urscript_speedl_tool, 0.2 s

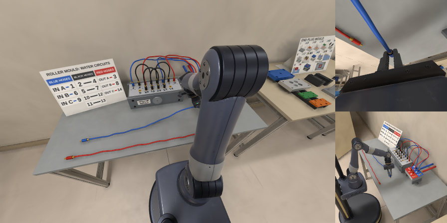R 210 517 462, 50 87 -1, 3 0 100, 15. Base. Head -11 50. Camera 1425, 0 77 64, 100 0 0

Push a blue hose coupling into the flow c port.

speedl(in_tool([-0.085, 0.063, -0.082, 0.26, 0.49, 0.47]), a=5)
rq_move(254)
set_base([0.000, 0.000, 0.00])
set_head([0.00, 0.00])
